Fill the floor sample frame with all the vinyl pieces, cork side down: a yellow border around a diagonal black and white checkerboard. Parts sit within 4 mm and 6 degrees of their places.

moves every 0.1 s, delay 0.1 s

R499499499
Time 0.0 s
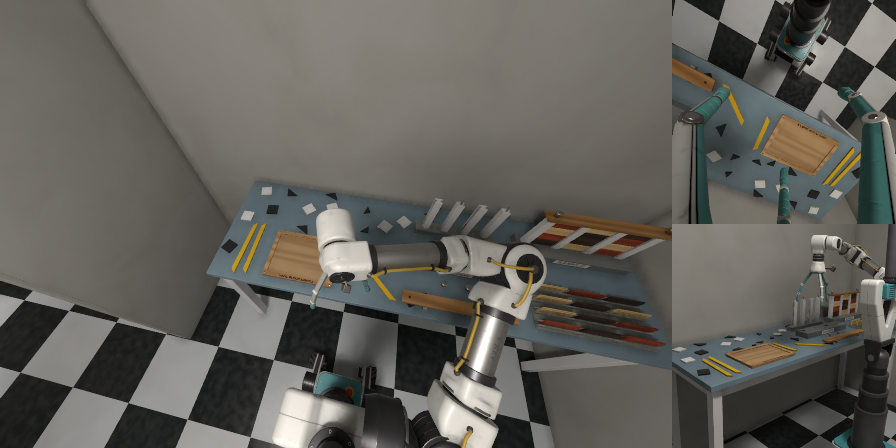C556 R503678315500600500403500524175t500404700i583548700m417548700e592618300

R499501499e503506501
R499506499e502517506
R499514500e501529510
R499522501e501539513
R499529501499500500500e501545515
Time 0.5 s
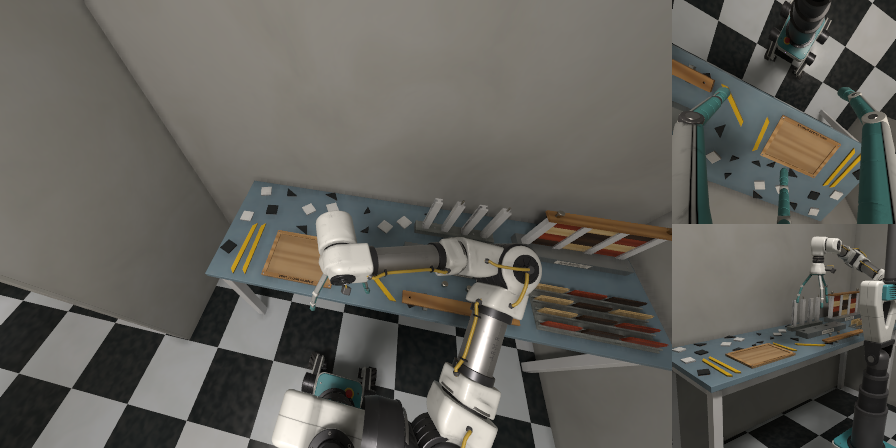C556 R503679313500600500403500523175t500404700i583548700m417548700e592622301

R499531501e501543514
R498531500e501541514
R498529499e501538513
R498527499e501536513
R499528499e501537513
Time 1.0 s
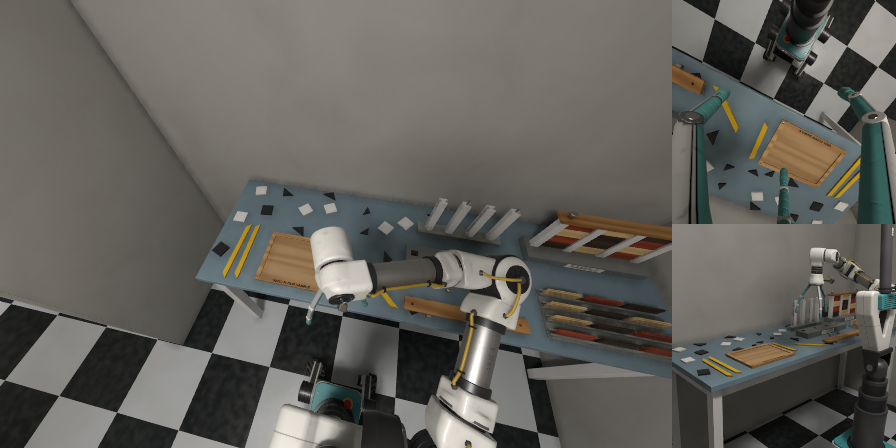C556 R500680304500600499403500523175t500404700i583548700m417548700e589626296

R499524499e501532512
R499524499e501532512
R498521499e501529512
R499525499e501532513
R499525499e501532514
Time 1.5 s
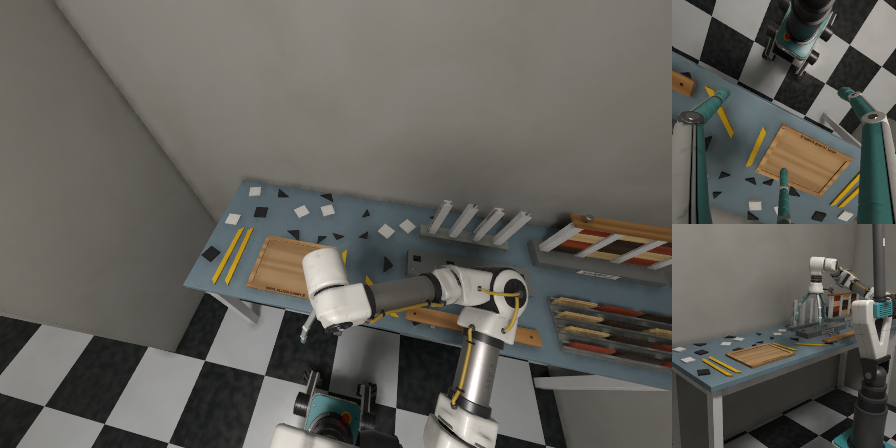C556 R497680290500600499403500523175t500404700i583548700m417548700e586629289

R499526499e500534515
R498524498e499532515
R498520498e499528514
R498514498501500500500e499522512
R498506498e500515508
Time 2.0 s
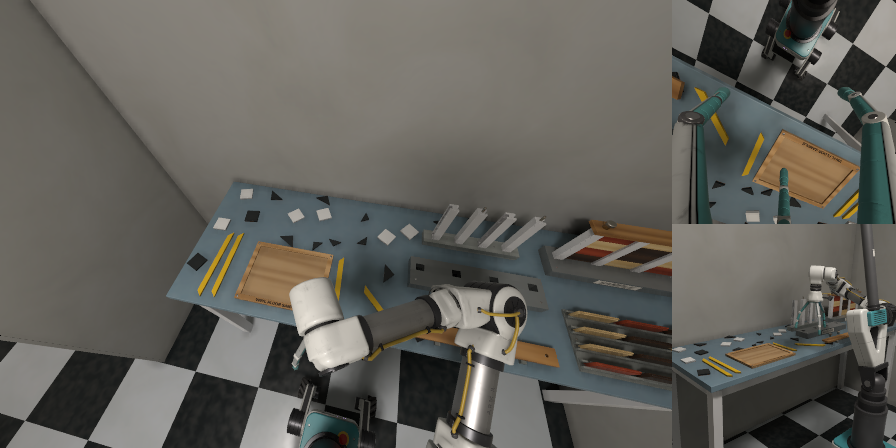C556 R493676275500600499403500524175t500404700i583548700m417548700e581628280

R499501498
hold
hold
hold
R499501500
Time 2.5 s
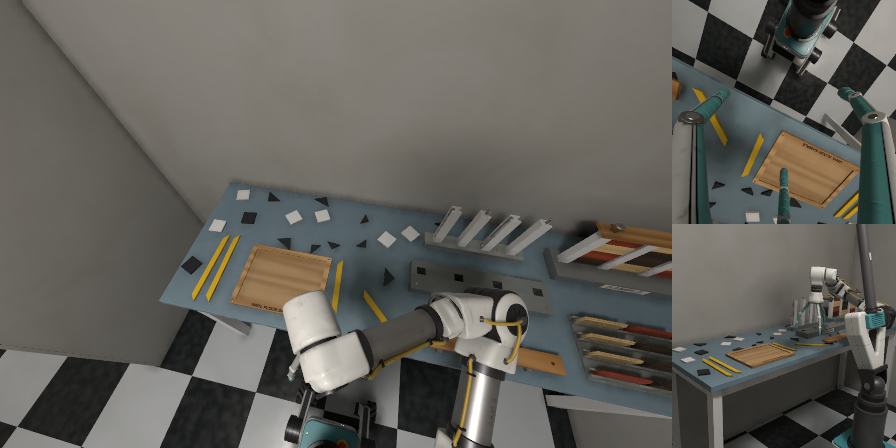C556 R493675272500600500403500524175t500404700i583548700m417548700e580627278

hold
B500501500
B501506500
B502513500
R496500500500500499500 B503520501
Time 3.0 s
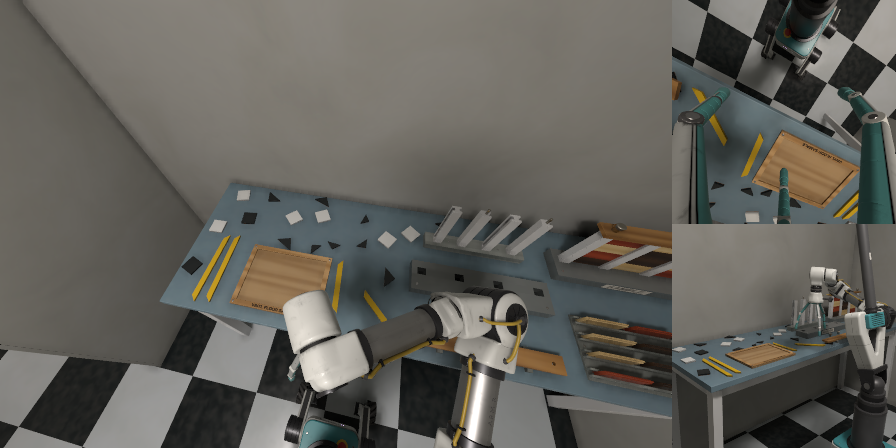C556 R492675272499600500403499524175t500404700i583548700m417548700e579627279

B504526501
B505533501
R498499500 B506538501
B507543502
B508548502
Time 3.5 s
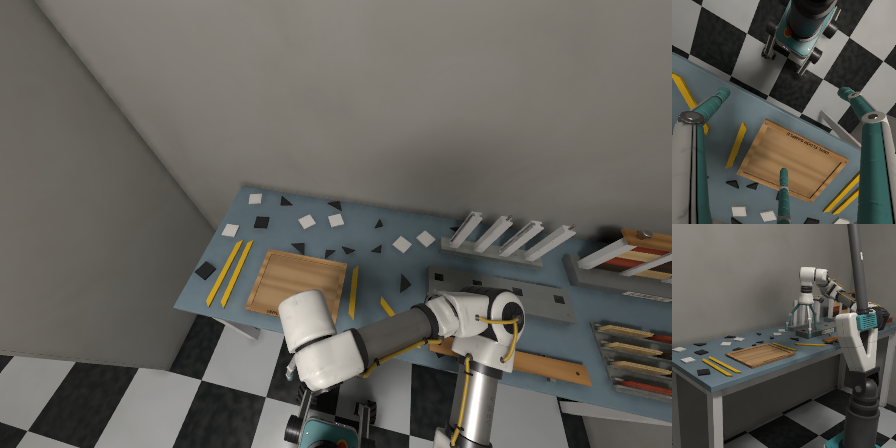C556 R491675272500600500403500524175t500404700i583548700m417548700e579627278

B509554502
B510558502
B510562502
B510565503
B511568503
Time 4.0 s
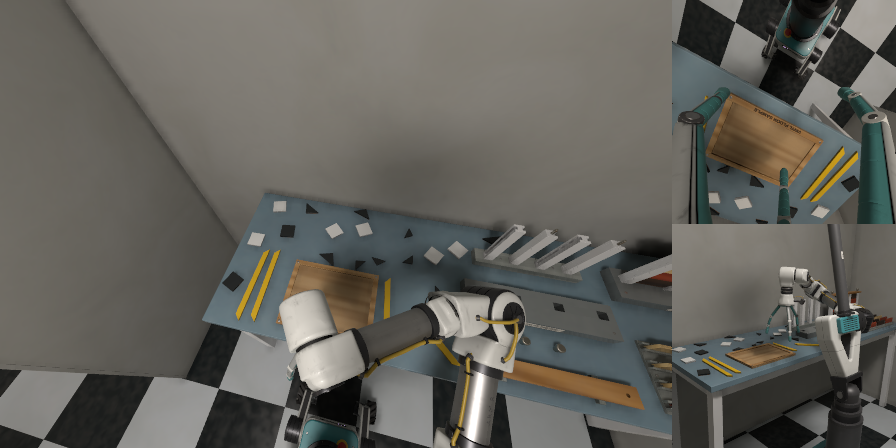C556 R491675272500600500403500524175t500404700i583548700m417548700e581627278

B511570503
B512572503
B512573503
B512573502
B511573502
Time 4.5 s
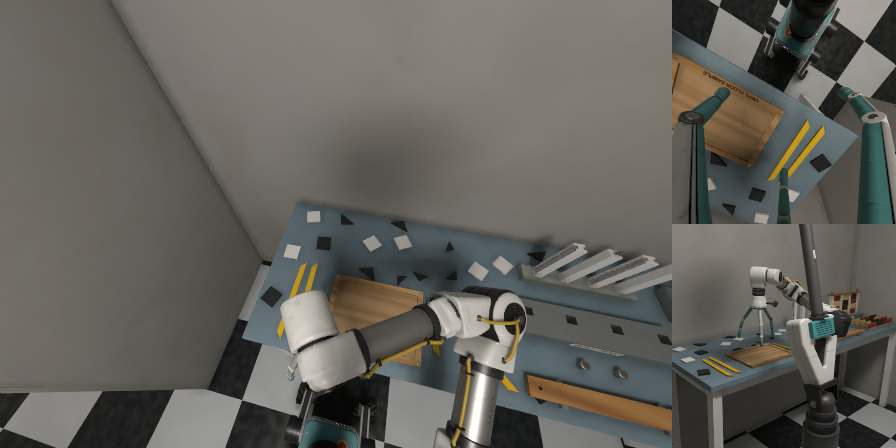C556 R492675272500600500403500524175t500404700i583548700m417548700e579627278

B511572503
B511571503
B511568503
B511566502
B510562502
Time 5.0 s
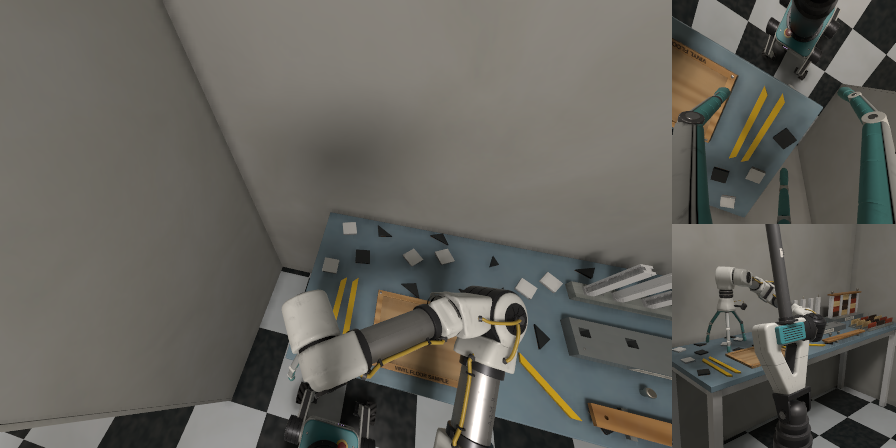C556 R493675272500600500403500524175t500404700i583548700m417548700e583627277

B509558502
B509554503
B508550502
B507544502
B506539501
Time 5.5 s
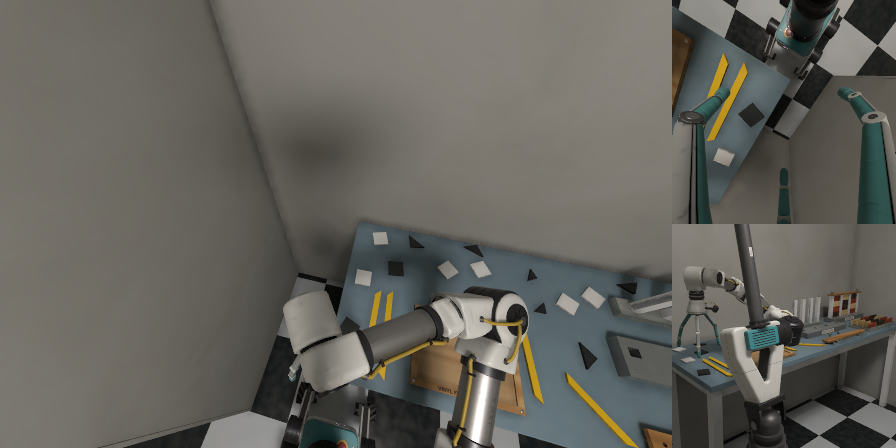C556 R493675271500600500403500524175t500404700i583548700m417548700e583627277

B506533501
B504527501
B503520501
B502513501
B501506500
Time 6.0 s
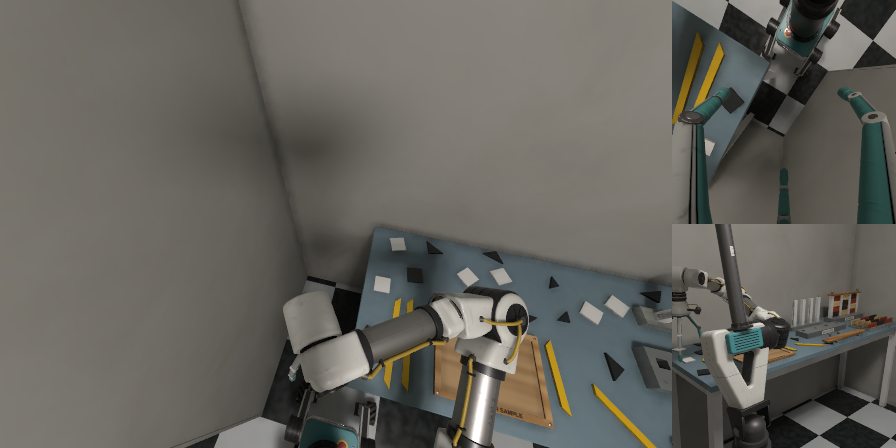C556 R494675271500600500403501524175t500404700i583548700m417548700e583627278

hold
hold
hold
hold
hold
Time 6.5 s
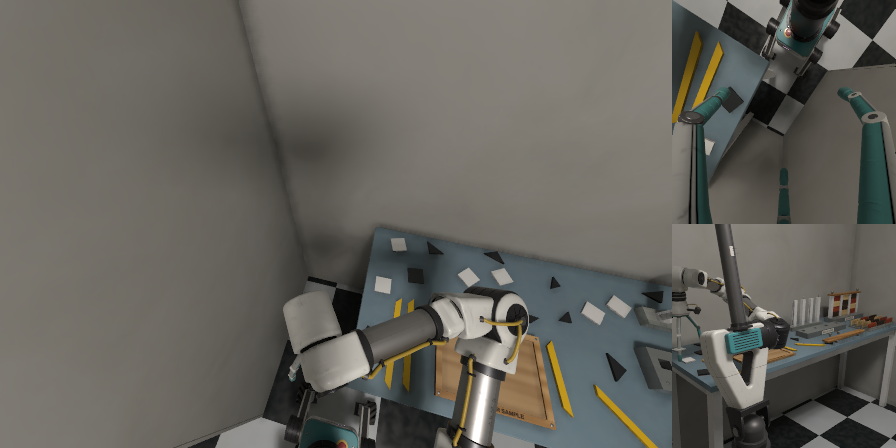C556 R493675272500600500403500524175t500404700i583548700m417548700e580627278

hold
R502499500t500506500i495497500m505497500e506499497
R505499500t500512500i490494500m510494500e511496494
R506499500t500512500i490494500m510494500e512497494
Rt500511500i491495500m509495500e508498496
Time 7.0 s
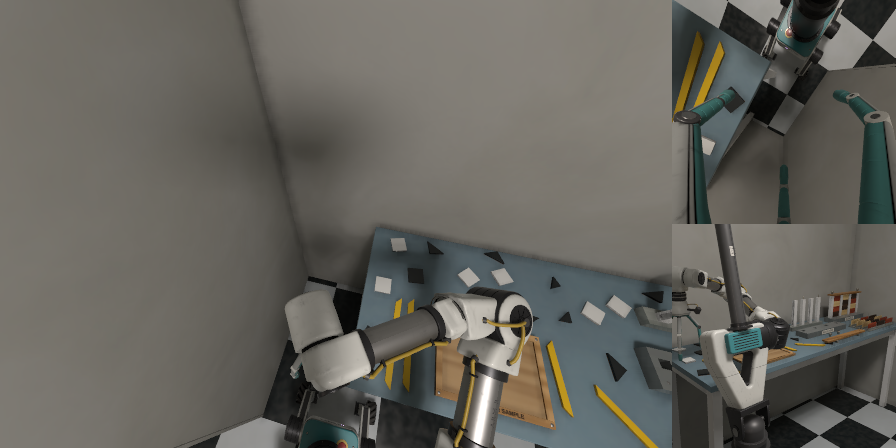C556 R494675272500600500403500524160t500414700i575543700m425543700e581626278

Rt500511500i490495500m510495500
Rt500511500i491495500m509495500
Rt500511500i491495500m509495500
Rt500511500i491494500m509494500
Rt500511500i491494500m509494500
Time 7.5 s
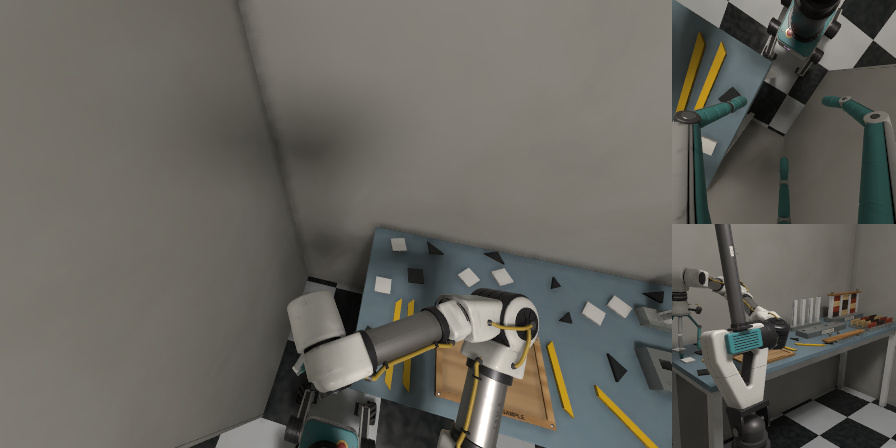C556 R495675272500600500403500524121t500434700i558534700m442534700e583625276

Rt500511500i490494500m510494500
R498499498t500511500i490495500m510495500
Rt500511500i490495500m510495500
Rt500512500i490494500m510494500
Rt500512500i490494500m510494500
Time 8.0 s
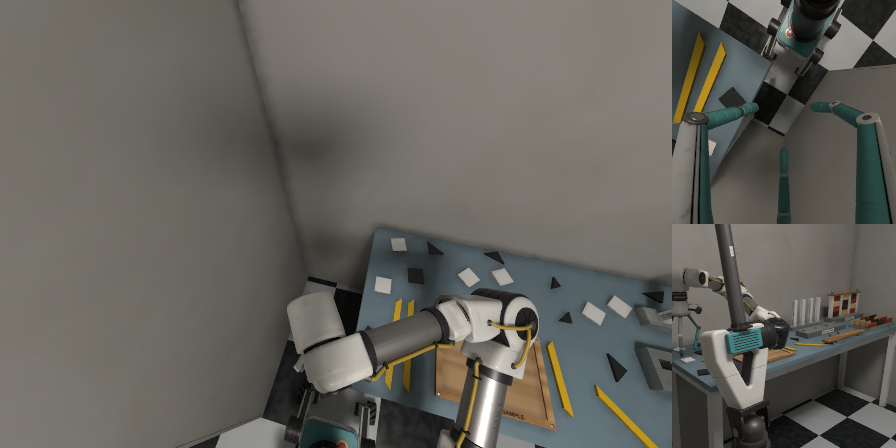C556 R495675271500600500403500524084t500453700i542525700m458525700e582625276

Rt500512500i490494500m510494500
Rt500512500i489494500m511494500
Rt500513500i489494500m511494500
Rt500506500i490494500m510494500
Rt500504500i495497500m505497500
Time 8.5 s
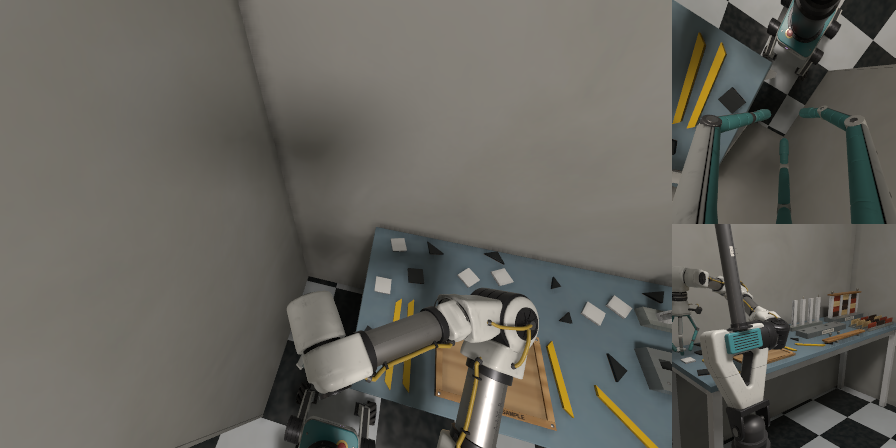C556 R495675271500600500403500524048t500472700i527516700m473516700e582625276

R498499500t500504499i497498499m503498499
R497500500500501501500t500501500i499499500m501499500
R494501501500501503500
R492503502500502504500t500499500e507503498
R489504504500502506500e508505498
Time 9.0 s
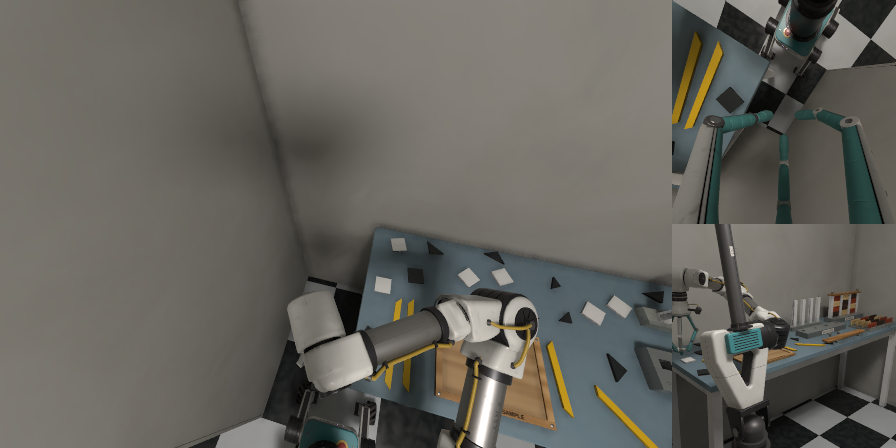C556 R493675272498600500403498525040t500474700i523513700m477513700e583625276

R486505506499503508500e509505497
R483506507499504510500e511507497
R480507509499505512500e513507496
R478507511500505514500e514507495
R475506512500506515500e515508495
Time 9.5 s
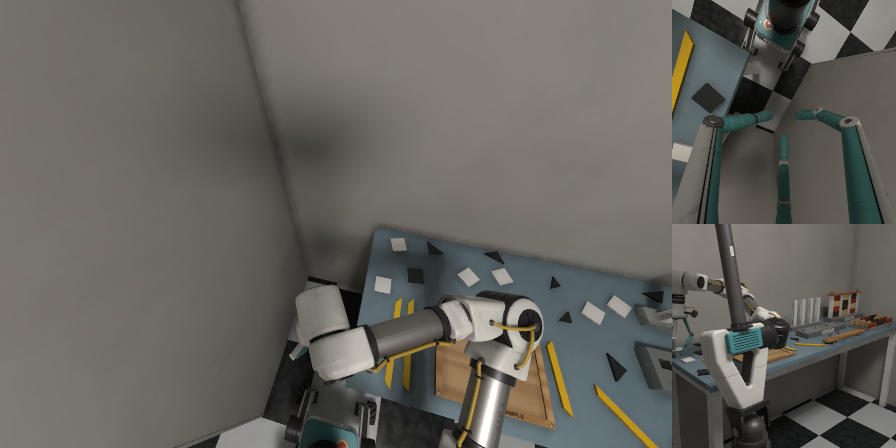C556 R486678275485599499406486530039t500474699i523513700m477513700e585626276

R474505515500506517500e517509494
R472504517501506519500e518510493
R472502519501506520500e520511492
R472500521502506522500e521512491
R472498522502506523500e522512490
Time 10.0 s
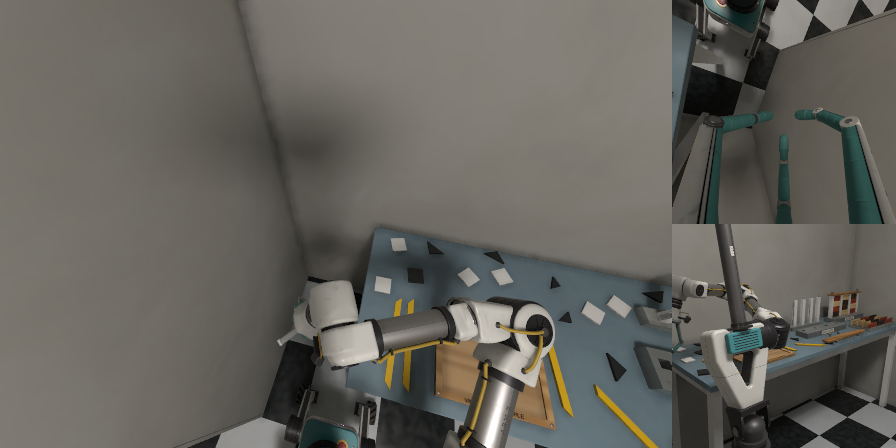C556 R474680283460592502415462537039t500474699i523513700m477513700e591629274

R473496523502505524500e522514490
R475492524503504525500e524513488
R477488524504504526500e525514487
R480484523504503528500e524515486
R484481521505502528500e525517485
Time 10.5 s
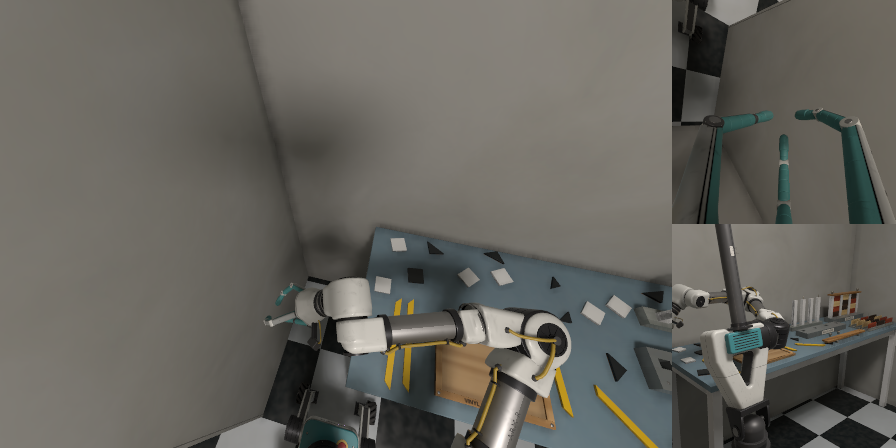C556 R460675294428569510440431540039t500474699i523513700m477513700e601634268

R488478518505501529500e525517484
R493476514506500529500e526517482
R498473509506499530500e526517481
R504470504507498530500e524517480
R509469497507497531500e525517479
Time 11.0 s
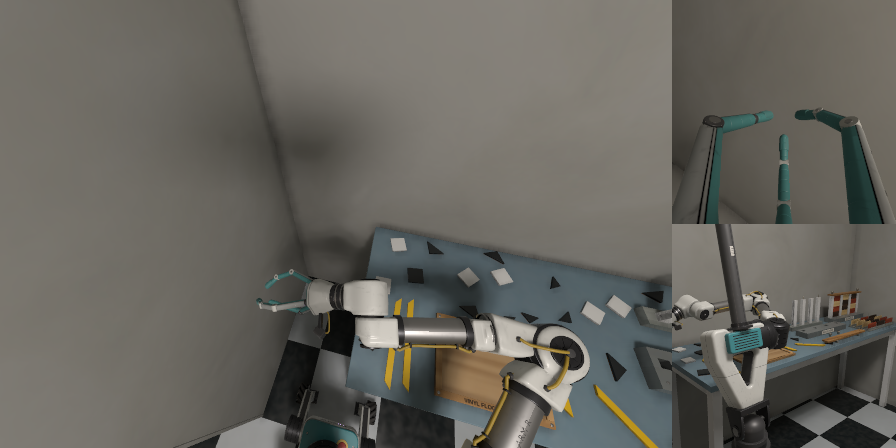C556 R456664301408537514470411535039t500474699i523513700m477513700e609639263

R515467491507495531500e525516477
R520465482508493531500e523515477
R526460475509491530500e523511475
R531456467512489529500e521505475
R536452456515485527500e519501475
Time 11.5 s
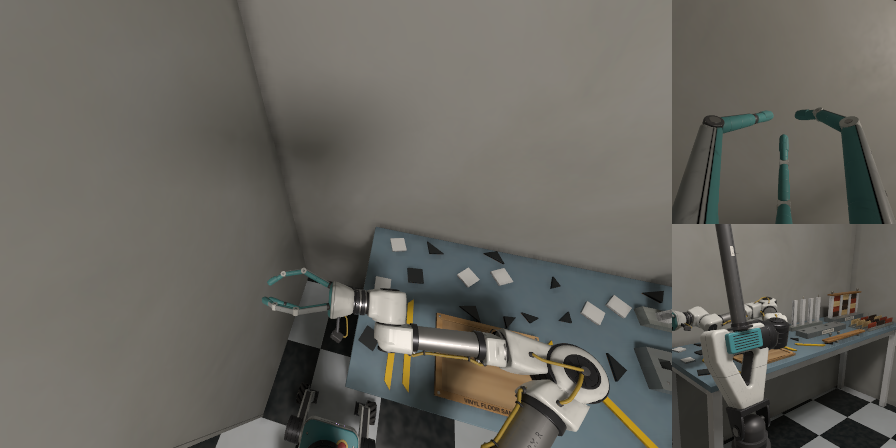C556 R466643294401488505513403521039t500474699i523513700m477513700e620647251

R537454444518481522500e516497477
R534461435521477514500e513494480
R529474432522476505500e509491484
R524490433523475497500e507488487
R521505437523476489500e506488489
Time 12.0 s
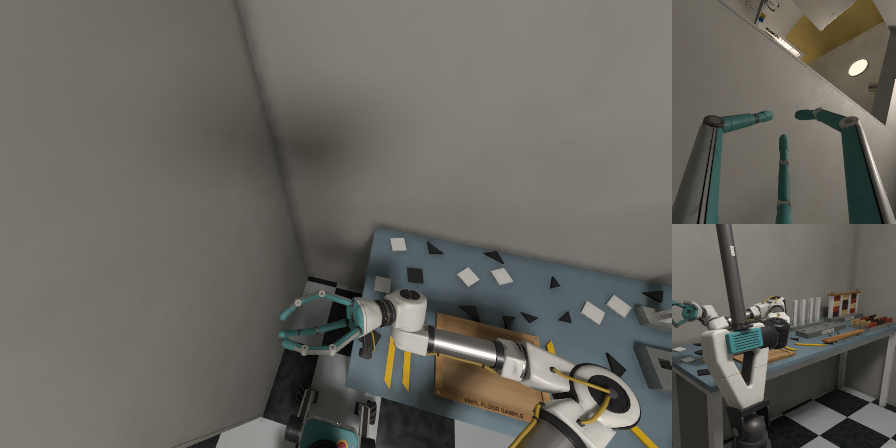C556 R479628269408472474529404502039t500474699i523513700m477513700e625645244

R521519444523478483500e504486490
R522532452522481478500e504487490
R524542461522484474500e503486490
R526550472521487471500e503488491
R530555483520490469500e503487490
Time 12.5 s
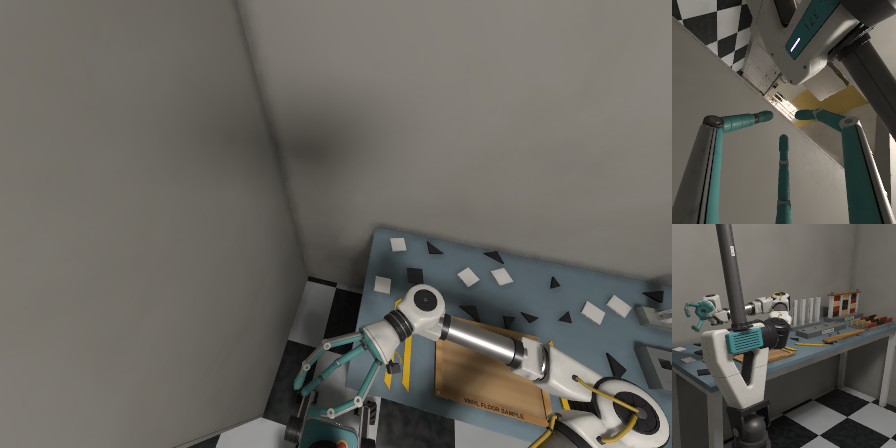C556 R490642245417509445505403476039t500474699i523513700m477513700e627639239

R534558494518494467500e502489491
R538557504518497466500e502489491
R541555513517501465500e503490490
R544551520516504466500e503489489
R546545526516507467500e502490490
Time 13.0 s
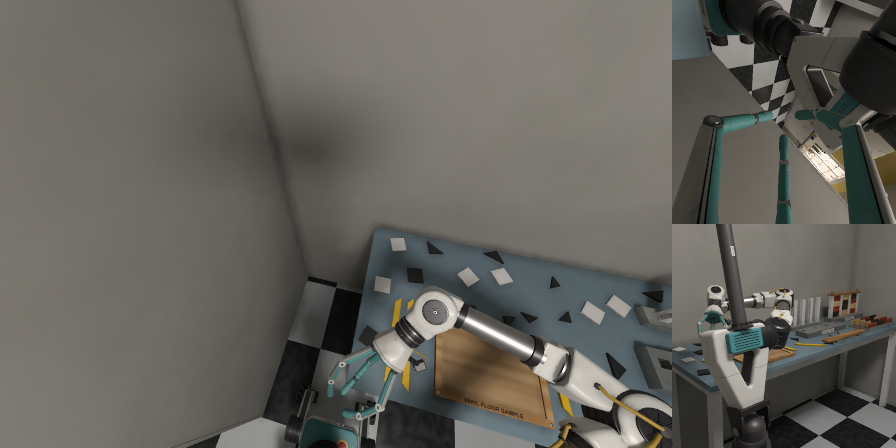C556 R509672246439563451459423451039t500474699i523513700m477513700e629634234

R547539529515508468500e503491490
R548532533515510470500e502492491
R548527534514512472500e501493493
R547520534513513474500e502493491
R545515532513513476500e501495494
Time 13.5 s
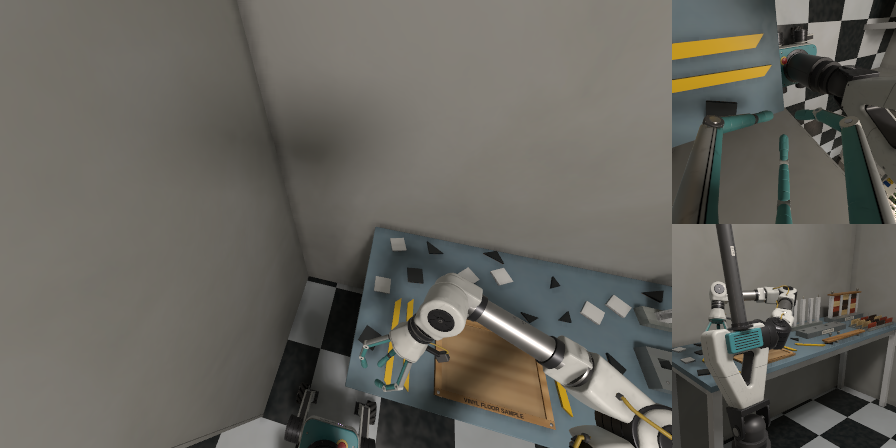C556 R530687260464589472428455448039t500474699i523513700m477513700e629631231

R542510531512513479500e502495492
R539506528511512481500e502496495
R535503525510512484500e502497494
R531501521509510486500e502499494
R526499518508509488500e501498495
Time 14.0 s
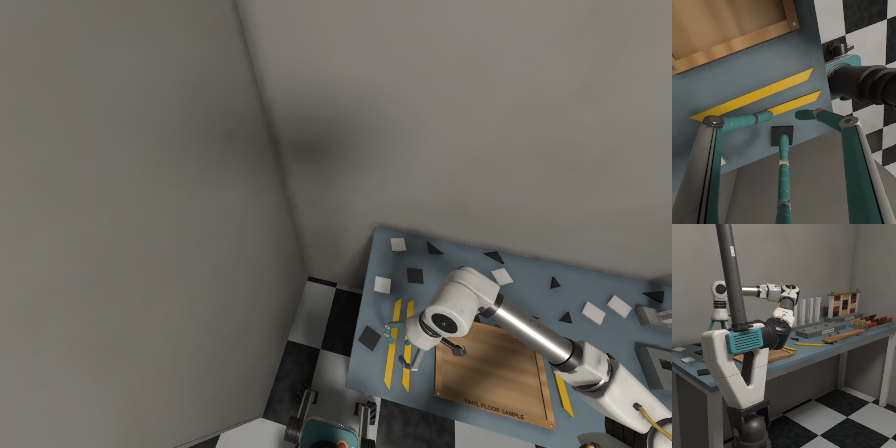C556 R549692273488599491410485458039t500474699i523513700m477513700e629628228

R521498514506508490500e501500498
R516498511505506493500e501501496
R510498507503504495500
R505498503502502497500
R501499501
